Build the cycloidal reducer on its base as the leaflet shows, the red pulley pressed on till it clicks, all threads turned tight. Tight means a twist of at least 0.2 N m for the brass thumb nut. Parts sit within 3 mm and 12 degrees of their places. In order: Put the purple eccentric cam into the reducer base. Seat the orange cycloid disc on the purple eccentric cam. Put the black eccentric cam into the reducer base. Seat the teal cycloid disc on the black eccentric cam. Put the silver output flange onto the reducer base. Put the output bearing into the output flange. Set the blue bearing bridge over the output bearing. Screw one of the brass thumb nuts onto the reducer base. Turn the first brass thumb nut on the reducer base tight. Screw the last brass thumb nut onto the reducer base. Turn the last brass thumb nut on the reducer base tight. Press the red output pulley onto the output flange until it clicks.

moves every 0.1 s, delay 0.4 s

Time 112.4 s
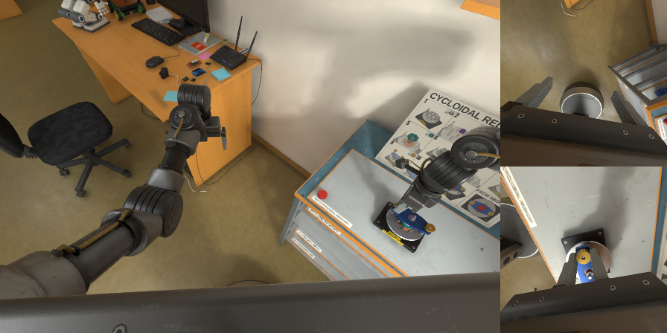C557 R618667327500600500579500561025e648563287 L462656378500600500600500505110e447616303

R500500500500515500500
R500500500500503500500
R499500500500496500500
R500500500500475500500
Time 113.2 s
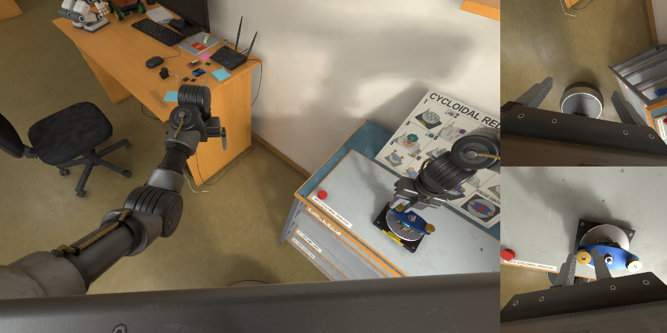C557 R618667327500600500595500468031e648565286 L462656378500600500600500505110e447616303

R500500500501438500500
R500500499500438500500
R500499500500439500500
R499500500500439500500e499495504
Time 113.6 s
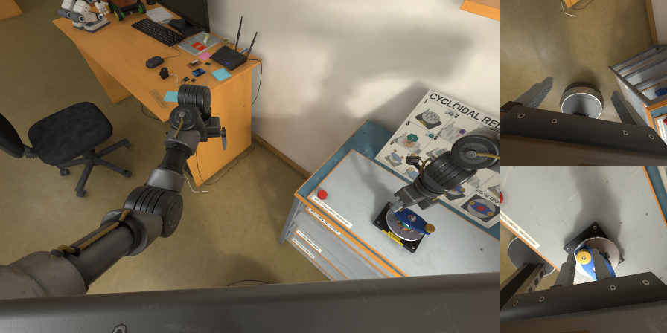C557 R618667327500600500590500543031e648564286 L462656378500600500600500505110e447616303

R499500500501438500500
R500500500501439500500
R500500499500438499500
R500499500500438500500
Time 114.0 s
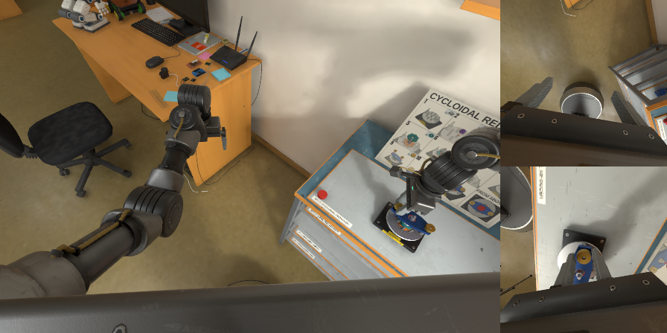C557 R618667327500600500524500597031e648563287 L462656378500600500600500505110e447616303

R500499500500438500500e499496503
R500500500501438500500
R499500500501438500500
R500500500500438500500e499496503
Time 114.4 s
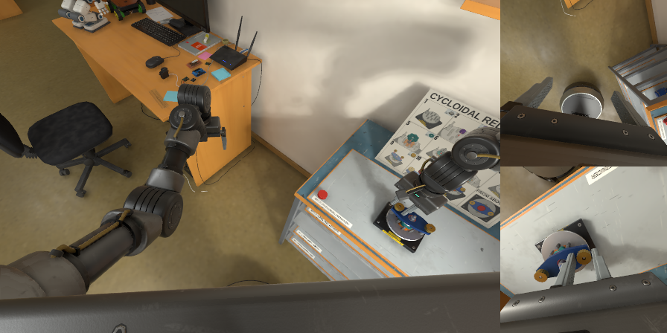C557 R618667327500600500439500579031e648561288 L462656378500600500600500505110e447616303

R500500500500439500500
R500500500500439500500
R500500500500439500500
R499499500500438500500e499493504
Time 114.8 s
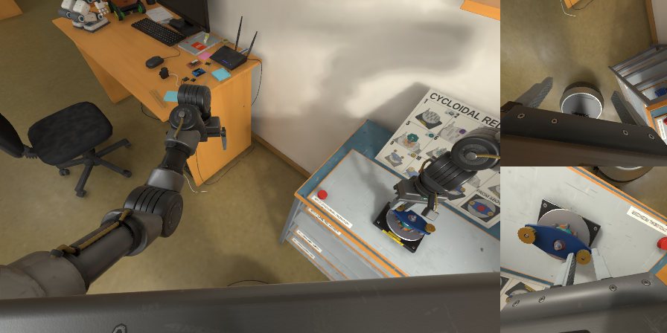C557 R618667327500600500400500502031e648560288 L462656378500600500600500505110e447616303

R500499500501438500500
R500499500501439500500
R500500499500442500469
R500500500500463500500
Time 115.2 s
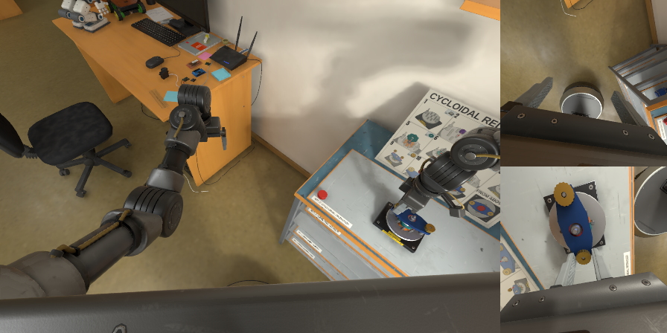C557 R618667327500600500436500423031e648559290 L462656378500600500600500505110e447616303

R500500500
hold
hold
hold
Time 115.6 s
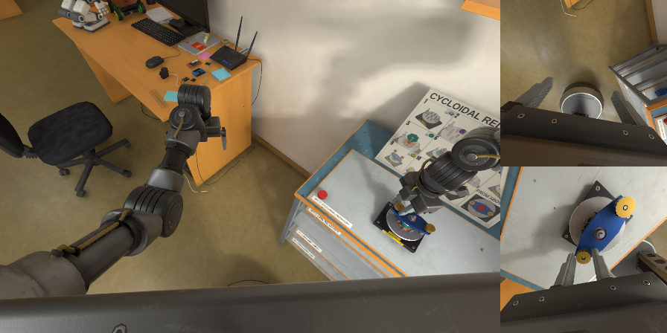C557 R618667327500600500518500402030e647557291 L462656378500600500600500505110e447616303

R500500500500525500500
R500500500500549500500e499502501
R500500500500561500500
R500500500500561500500
R500500499499562500500
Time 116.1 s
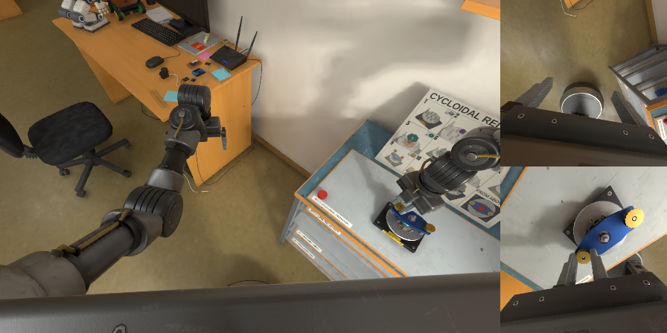C557 R618667327500600500530500404025e647557291 L462656378500600500600500505110e447616303

R500500499499561500500
R500500499500562500500
R500500499500562500500e501501498
R500500499500562500500
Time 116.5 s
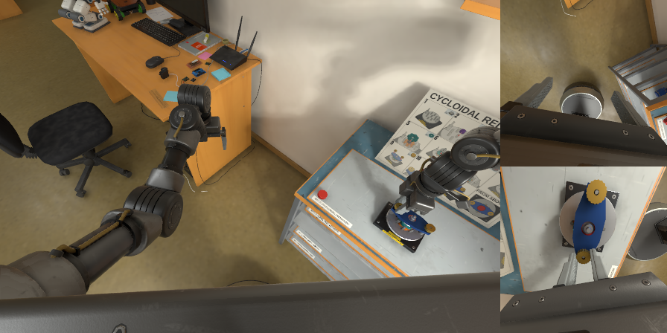C557 R618667327500600500453500412025e648558290 L462656378500600500600500505110e447616303

R500500499500562500500
R499500499500562501500
R499500499500561501500
R499500499500562501500e500502499
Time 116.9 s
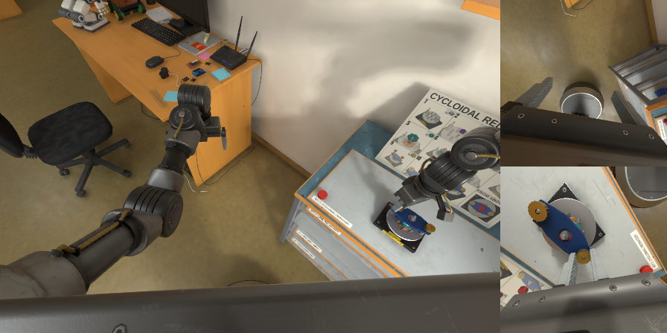C557 R618667327500600500402500480025e648560289 L462656378500600500600500505110e447616303

R499500499500562500500
R499500499500562500500
R499500499500561501500
R499500499500561501500
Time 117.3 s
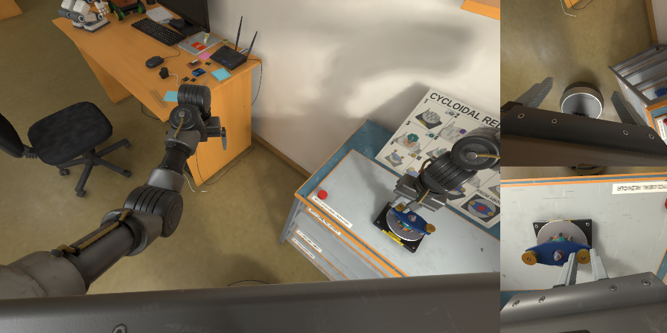C557 R618667327500600500431500572025e648561288 L462656378500600500600500505110e447616303

R499500500500562501500e500500500
R499500500500562501500
R499500500499562500500
R499500500499562501500
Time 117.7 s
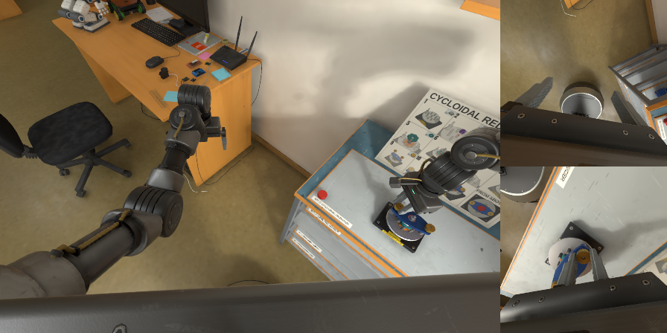C557 R618667327500600500502500600025e648563287 L462656378500600500600500505110e447616303

R499500500500561501500
R500500500500561500500
R500500500500558500510
R500500500500537500507e501499499
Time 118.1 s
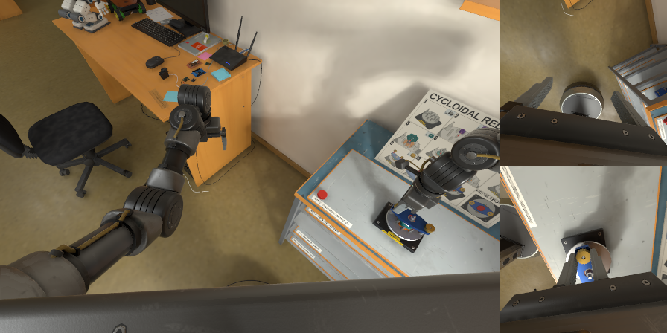C557 R618667327500600500579500561025e648564287 L462656378500600500600500505110e447616303

R500500500500515500500
hold
R500500500500496500500
R500500500500475500500
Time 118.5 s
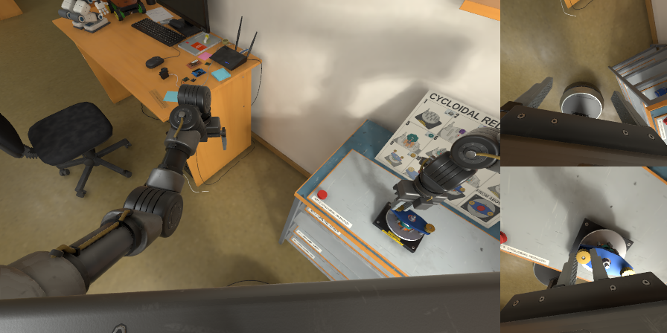C557 R618667327500600500598500479025e648566286 L462656378500600500600500505110e447616303

R500500500500452500500
R499500500500440500500
R499500500500439500500
R500500500500439500500e501494501
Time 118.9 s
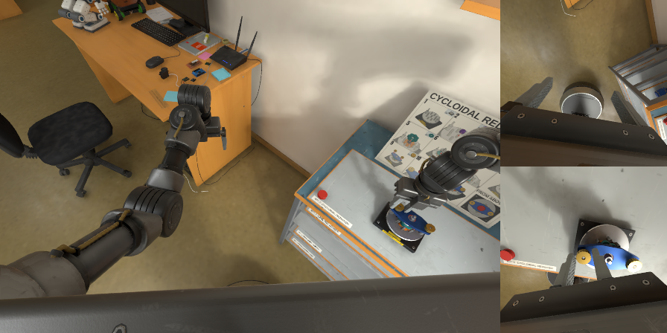C557 R618667327500600500596500471032e648565286 L462656378500600500600500505110e447616303

R500499500501438500500
R500499500501438500500
R500500499500438500500
R500500500500438500500e499497503
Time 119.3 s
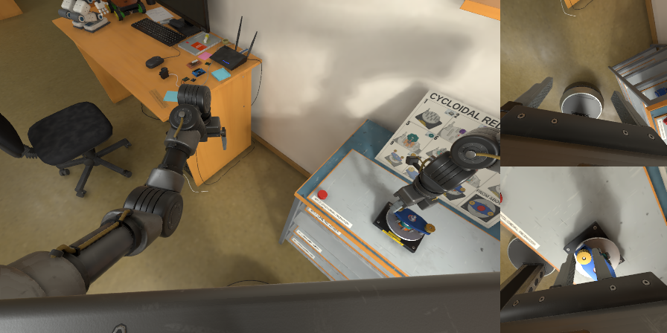C557 R618667327500600500591500542032e648565286 L462656378500600500600500505110e447616303

R500500500500439500500
R500500500500439500500
R500500499500438500500e500495502
R500499500501438500500
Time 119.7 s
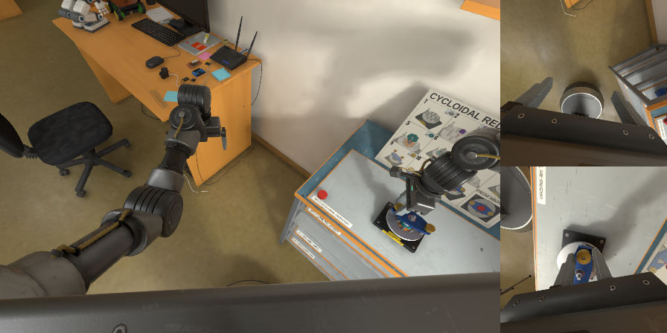C557 R618667327500600500523500597032e648563287 L462656378500600500600500505110e447616303

R500499500501438500500
R500500500501439500500
R499500500500439500500e499494504
R499500500500439499500
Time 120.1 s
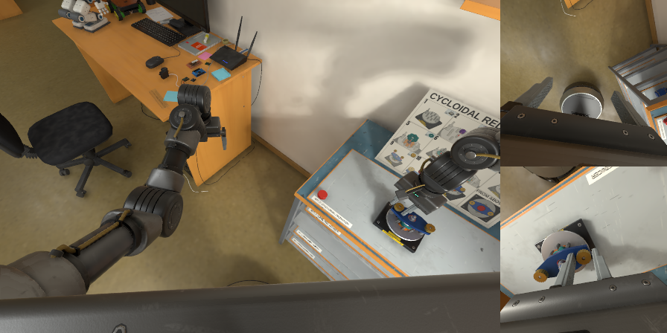C557 R618667327499600500430500572032e648561288 L462656378500600500600500505110e447616303

R499500500501438499500
R500500499500437500500
R501499499500438500500
R500500500500439500500e499495503
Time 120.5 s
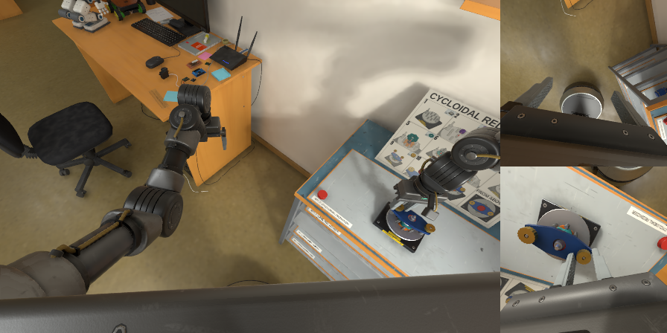C557 R618667327499600500400499502032e648560289 L462656378500600500600500505110e447616303

R500500500500438500500
R499500501500438500500
R500499500500442500468
R500499499500463500500
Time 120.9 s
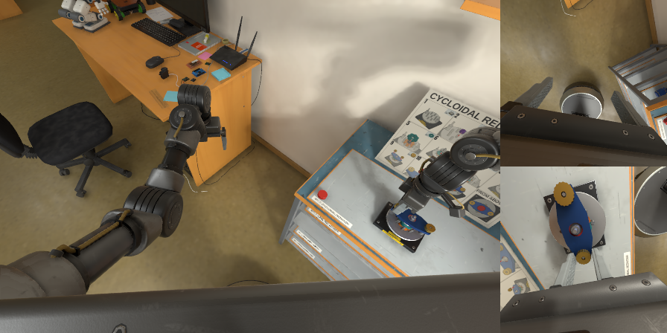C557 R618667327500600500445500417032e647558290 L462656378500600500600500505110e447616303

R500500499
R500500500500498500500
hold
hold
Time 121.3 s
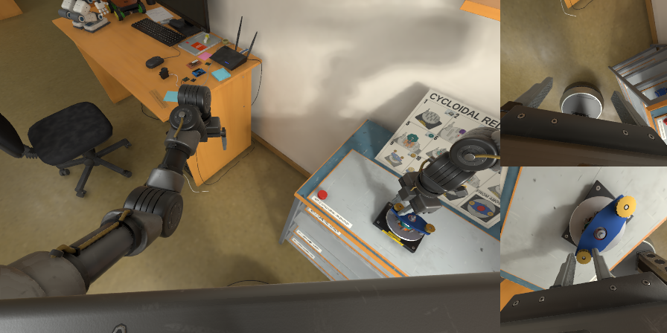C557 R618667327500600500518500402032e647558291 L462656378500600500600500505110e447616303

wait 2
R500500500500525500500e499499502
R500500500500550500500
R500500500500560500500
R500500500500562500500
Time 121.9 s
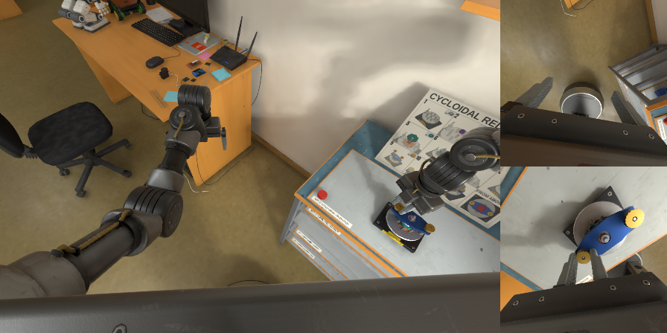C557 R618667327500600500530500405024e647557291 L462656378500600500600500505110e447616303

R500500499500562500500
R500500499500562501500
R500500499500561501500e500502499
R500500499500562500500
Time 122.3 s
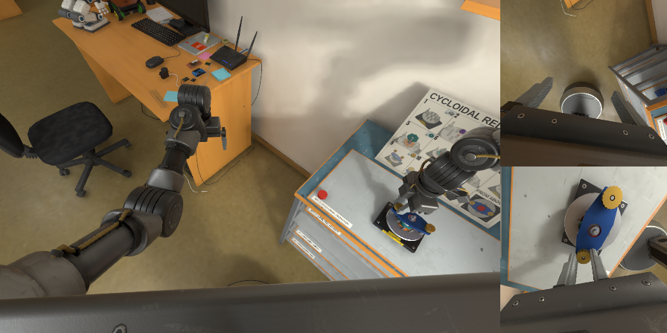C557 R618667327500600500474500403024e647558290 L462656378500600500600500505110e447616303

R500500499499562500500
R500500499499563500500
R500500499500562500500
R499500499500562500500e500503499
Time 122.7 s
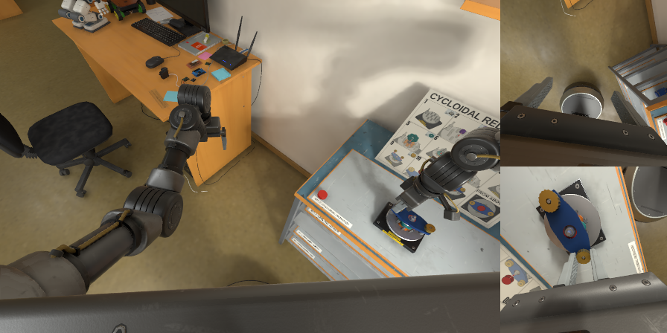C557 R618667327500600501409500459024e648560289 L462656378500600500600500505110e447616303

R499500499500562501500
R499500499500562501500
R499500499500562501500
R499500499500562500500e500503499
